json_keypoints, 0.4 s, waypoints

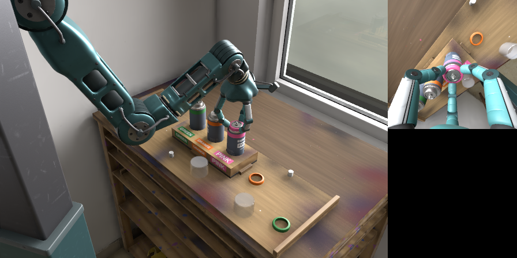R 409 -301 146, 0 0 -100, -95 30 0, 36, tips 0 -24 151, 23 14 151, -24 14 151. Base. Camera -454 -481 769, 76 27 -59, 32 -95 -2
{"arm": {"points": [408.9, -300.7, 266.1, 435.8, -309.4, 146.2, 382.5, -292.8, 146.0], "thumb": [0.0, -24.0, 151.0], "index": [23.5, 13.5, 151.2], "middle": [-23.9, 13.8, 151.0]}, "base": [0.0, 0.0, 0.000]}

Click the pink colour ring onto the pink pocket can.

{"arm": {"points": [409.5, -300.3, 261.9, 438.1, -309.6, 142.0, 381.1, -291.8, 141.9], "thumb": [0.0, -26.5, 151.2], "index": [24.6, 14.6, 151.3], "middle": [-25.8, 15.4, 151.5]}}
